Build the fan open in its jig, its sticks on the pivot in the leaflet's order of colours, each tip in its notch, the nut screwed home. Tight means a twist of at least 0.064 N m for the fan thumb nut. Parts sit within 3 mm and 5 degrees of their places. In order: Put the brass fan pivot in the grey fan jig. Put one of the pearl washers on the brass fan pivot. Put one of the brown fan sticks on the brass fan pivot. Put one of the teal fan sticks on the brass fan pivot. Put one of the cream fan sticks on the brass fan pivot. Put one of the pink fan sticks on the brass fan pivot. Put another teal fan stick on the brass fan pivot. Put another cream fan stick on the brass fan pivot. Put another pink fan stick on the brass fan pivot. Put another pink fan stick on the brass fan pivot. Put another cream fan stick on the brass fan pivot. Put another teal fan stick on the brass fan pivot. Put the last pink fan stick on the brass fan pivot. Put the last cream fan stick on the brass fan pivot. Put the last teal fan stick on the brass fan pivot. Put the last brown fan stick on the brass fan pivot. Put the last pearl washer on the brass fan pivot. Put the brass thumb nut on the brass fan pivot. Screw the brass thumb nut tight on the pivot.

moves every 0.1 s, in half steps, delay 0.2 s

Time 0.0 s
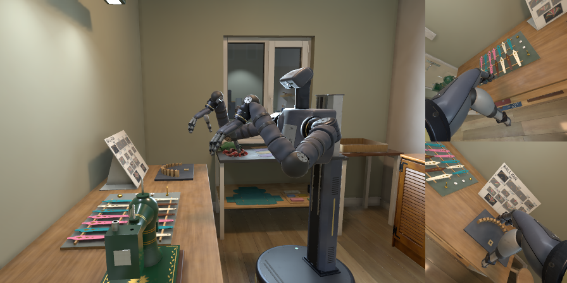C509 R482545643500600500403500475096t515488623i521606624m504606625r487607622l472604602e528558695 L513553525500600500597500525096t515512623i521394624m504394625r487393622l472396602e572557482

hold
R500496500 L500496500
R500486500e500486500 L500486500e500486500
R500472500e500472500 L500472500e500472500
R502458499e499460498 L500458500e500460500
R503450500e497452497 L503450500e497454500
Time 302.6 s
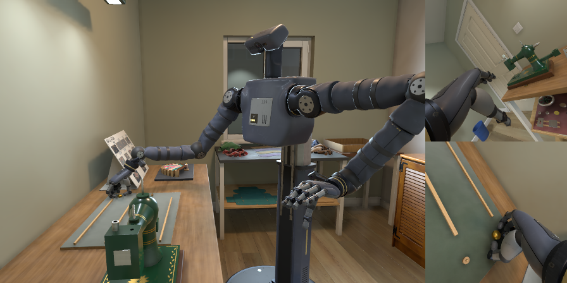C509 R390612553500600500416500446019t516523606i517571607m507543574r490540566l479539559e481566603 L556576421440570460558572538096t515512623i521394624m504394625r487393622l472396602e632495419

Rt500502500i500496501
Rt500502500i500496501
R500502500t500502500i500496501
Rt500503500i500495500
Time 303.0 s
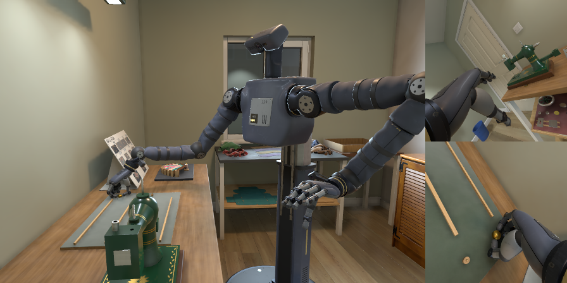C509 R390612553500600500416500446013t517527606i518566607m507543574r490540566l479539559e480566603 L556576421440570460558572538096t515512623i521394624m504394625r487393622l472396602e632495419

Rt500504500i500495500
Rt500500499i500499500
Rt501502499i501498499m500500498r500501499l500501499
Rt501503498i501497498m500500497r500500497l501500497
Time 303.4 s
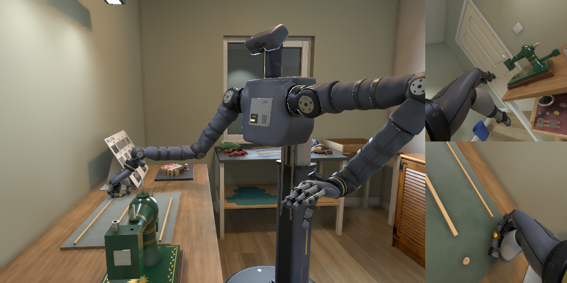C509 R390612553500600500416500446008t517529607i518562608m507543574r490540566l479539559e480566603 L556576421440570460558572539096t515512623i521394624m504394625r487393622l472396602e632495419

Rt501504499i501496499m500500497l501500497
Rt500503499m500500497r500500497l501500497
Rm500500497r500500497l500500497
Rm500500497r500500497
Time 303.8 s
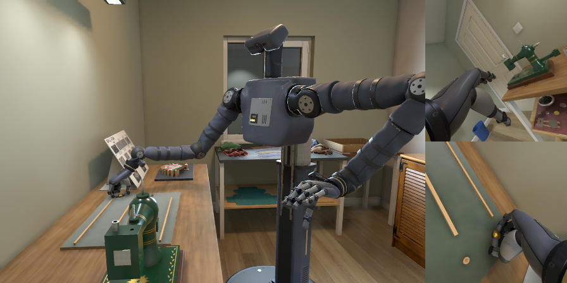C509 R390612553500600500416500446007t518530606i518562607m507543571r490540564l479539557e480566603 L556576421440570460558572538096t515512623i521394624m504394625r487393622l472396602e632495419

Rm500500497r500500497l500501498
R500500500
R500496500m500500497r500501498l500501499
R500494500
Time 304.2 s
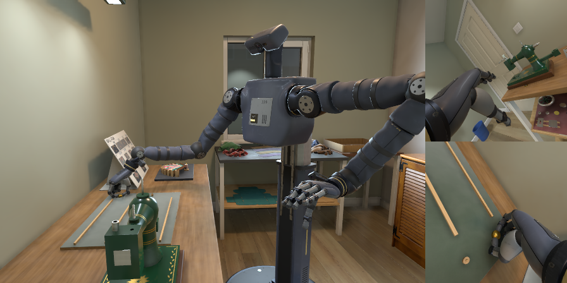C509 R390612553500600500416500446007t518531607i518562608m507544568r490540560l479539554e480566603 L556576421440570460558572538096t515512623i521394624m504394625r487393622l472396602e632495419

R500494500
Ri500495498m500501499r499501499l500501499
hold
hold
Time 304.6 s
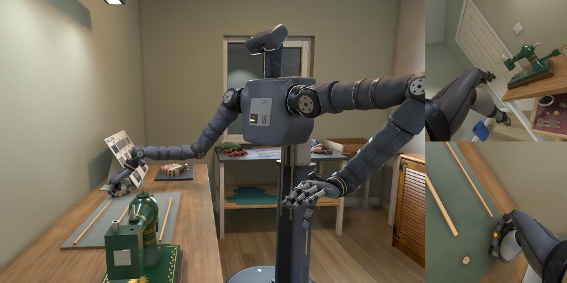C509 R390612553500600500416500446007t518531607i518562608m507544565r490541558l479540553e480566603 L555576421440570460558572539096t515512623i521394624m504394625r487393622l472396602e632495419

R500496500 L500496500
R500484500e502488493 L500484500e500486500
R500468500e502470493 L500470500e500470500
R500456500e500458497 L500456500e500456500
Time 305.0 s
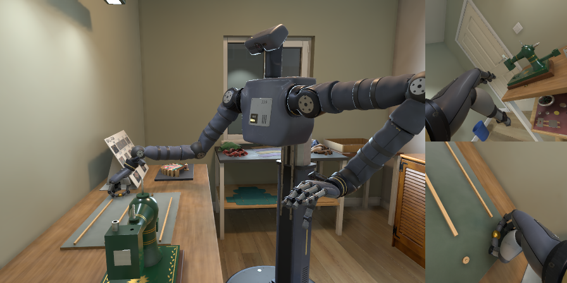C509 R390611553500600500416500446007t518531607i518562608m507544564r490542558l478541552e480566603 L555576421440570460558572538096t515512623i521394624m504394625r487393622l472396602e632495419

R500448500e498456501 L501448502e497446500
R500448500e498458501 L501448502e497448500
R500456500e500460500 L500458500e500458500
R500460500e500460500 L500460500e500462500
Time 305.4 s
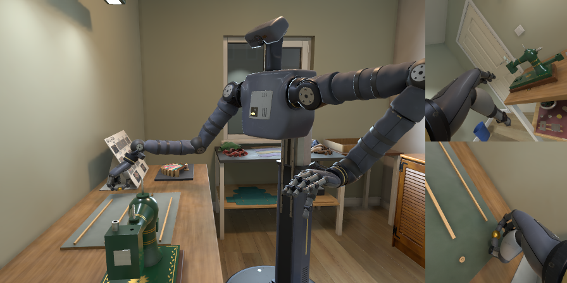C509 R390602553500600500416500446007t518531607i518562608m507544564r490542558l478541552e481558602 L556566421440570460558572538096t515512623i521394624m504394625r487393622l472396602e632485419

R500460500e500460500 L500460500e500460500
R500464500e500460500 L500462500e500464500
R501464502e500460500 L500464500e501464502
R501468502e502460499 L500470500e503470500
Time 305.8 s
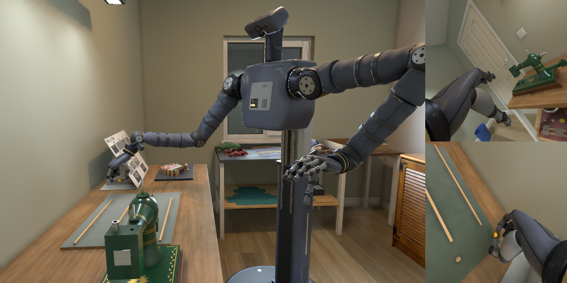C509 R390593553500600500416500446007t518531607i518562608m507544564r490542558l478541552e480550602 L556557421440570460558572539096t515512623i521394624m504394625r487393622l472396602e632476419

R500482500e502472499 L500482500e503484500
hold
hold
hold
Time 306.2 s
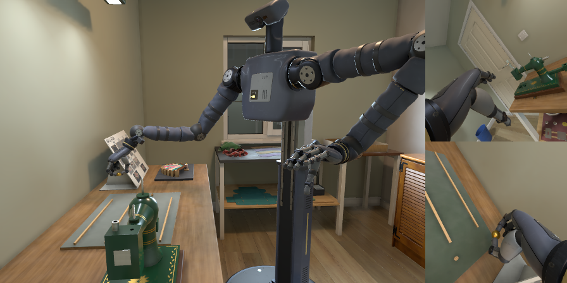C509 R390587553500600500416500446007t518531607i518562608m507544564r490542558l478541552e481542602 L555551421440570460558572538096t515512623i521394624m504394625r487393622l472396602e632470419

hold
R501498502
R506498508500496500500
R511498517500492500500
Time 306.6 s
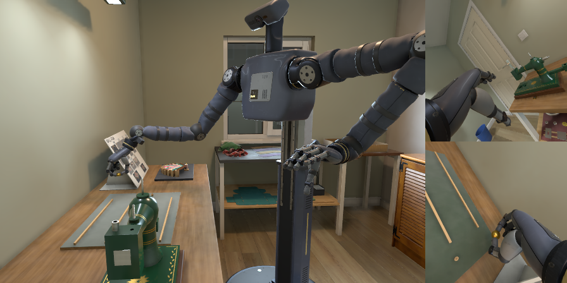C509 R390587553500600500416500446007t518531607i518562608m507544564r490542558l478541552e481542602 L555551421440570460558572538096t515512623i521394624m504394625r487393622l472396602e632470419

R521500532500484500500
R532502544500478500500
R542502559500470500500
R548500567500466500500
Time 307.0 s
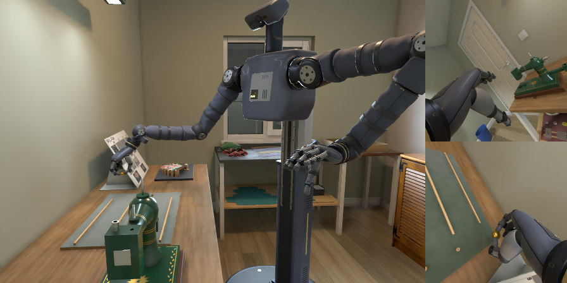C509 R394587558500600500421500438007t518531607i518562608m507544564r490542558l478541552e482541607 L555551420440570460558572539096t515512623i521394624m504394625r487393622l472396602e632470419

R551500570500464500500
R551502570499464498500
R549502571499464498500
R550504573499464498500
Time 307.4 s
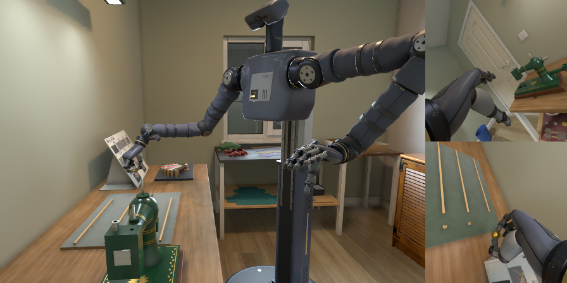C509 R404587572499600500439500421007t518531607i518562608m507544564r490542558l478541552e489539622 L555551421440570460558572538096t515512623i521394624m504394625r487393622l472396602e632470419

R549502571500464500500
R549502571502464499500e525482536
R548502569502464499500
R548504569500464497500
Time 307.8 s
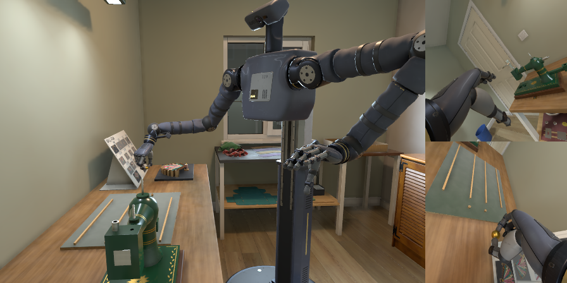C509 R415588588499600500463500407007t518531607i518562608m507544564r490542558l478541552e495533634 L555551421440570460558572538096t515512623i521394624m504394625r487393622l472396602e632470419

R546504571500464497500
R544502571500464500500
R542502569500464500500
R542502569502462499500
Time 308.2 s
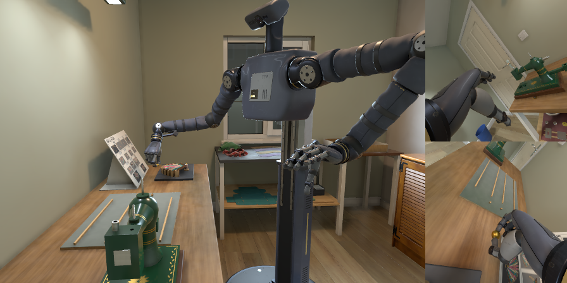C509 R425588603500600500489500401007t518531607i518562608m507544564r490542558l478541552e500529641 L555551421440570460558572538096t515512623i521394624m504394625r487393622l472396602e632470419

R541502570502464499500
R539504569500464497500
R538502567502464499500
R537502568502464499500
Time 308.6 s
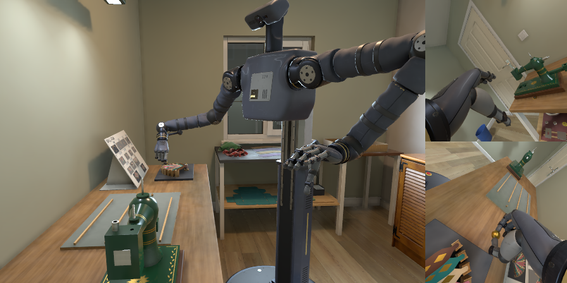C509 R434589618499600500516500401007t518531607i518562608m507544564r490542558l478541552e503525646 L555551421440570460558572538096t515512623i521394624m504394625r487393622l472396602e632470419

R537502568502464499500
R535502570500464500500t499502498i501495497r500501500
R534502568500464500500
R533502567502464499500
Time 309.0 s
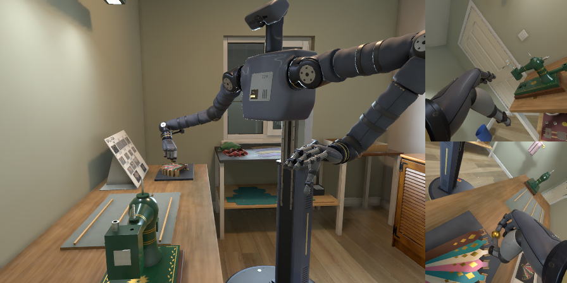C509 R442589633500600500543500410007t518531607i518562608m507544564r490542558l478541552e503520649 L555551421440570460558572538096t515512623i521394624m504394625r487393622l472396602e632470419

R533504567502464499500
R532504570502464499500
R532502570502464499500
R533502567502464499500
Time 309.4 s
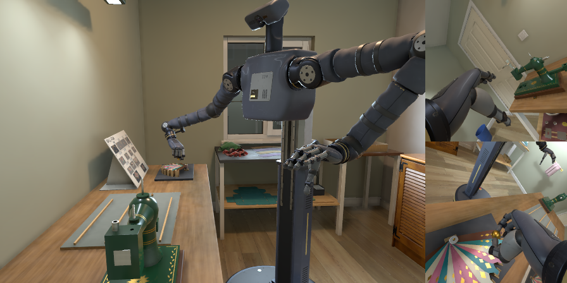C509 R450590648500600500565500424007t517531606i518562608m507544564r490542558l478541552e502515652 L555551421440570460558572538096t515512623i521394624m504394625r487393622l472396602e632470419

R528504558500468500500
R523506549500474500500
R514512530502484499500
R507518512502492499500
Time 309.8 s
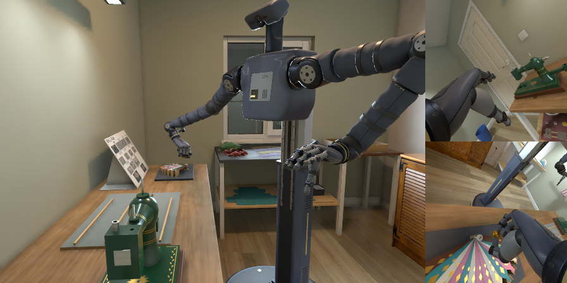C509 R456590661500600500582500443007t517531606i518562608m507544564r490542558l478541552e501511654 L556551421440570460558572538096t515512623i521394624m504394625r487393622l472396602e632470419

R501512502
hold
R500500500
hold
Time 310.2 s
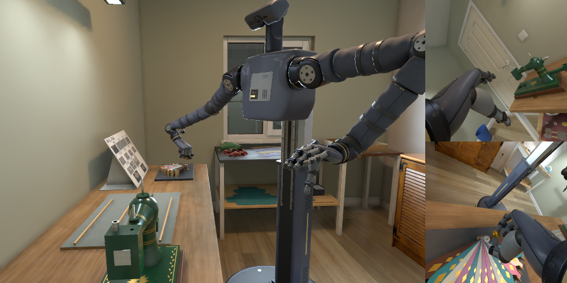C509 R458593664500600500585500448007t517531606i518562608m507544564r490542558l478541552e500512653 L555551421440570460558572538096t515512623i521394624m504394625r487393622l472396602e632470419

hold
R498506501
R498512501
R498516504
R500520506
R498518504
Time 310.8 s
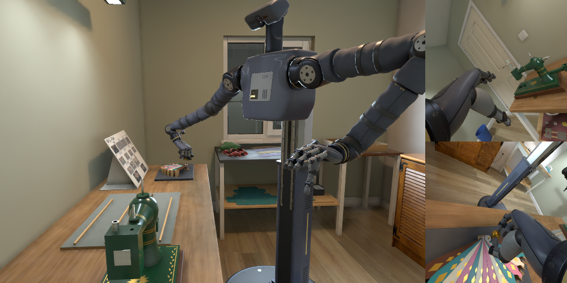C509 R457595665500600500585500448007t517531606i518562608m507544564r490542558l478541552e499513652 L555551421440570460558572538096t515512623i521394624m504394625r487393622l472396602e632470419

R498514504
R498510501
R500508500
R500506500
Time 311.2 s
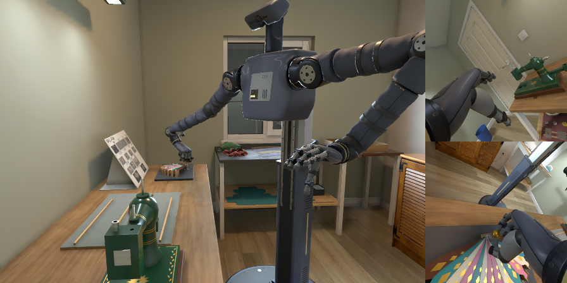C509 R457599666500600500585500448007t517531606i518562608m507544564r490542558l478541552e497515650 L555551421440570460558572538096t515512623i521394624m504394625r487393622l472396602e632470419

R500508500
R500508500
R500506500
hold
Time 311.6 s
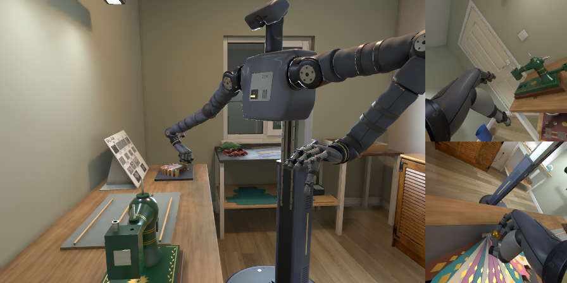C509 R457600665500600500585500448007t517531606i518562608m507544564r490542558l478541552e496516649 L556551421440570460558572538096t515512623i521394624m504394625r487393622l472396602e632470419

hold
R500502500500514500500t499503499i501493498
R498502501500530500500t500505498i502491496r500500499
R498502501501550502500t500506498m500500499
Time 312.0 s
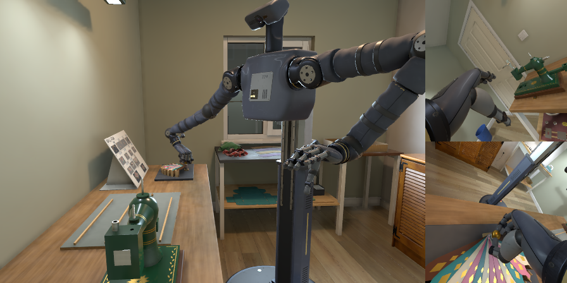C509 R457601665500600500585500447007t517531606i518562608m507544564r490542558l478541552e496516648 L556551421440570460558572538096t515512623i521394624m504394625r487393622l472396602e632470419

R500502503501570502500t500506497r500501499l500501499
R501502504498588501500r500501499
R500502503498602501500e559506521
R503504503500608500500
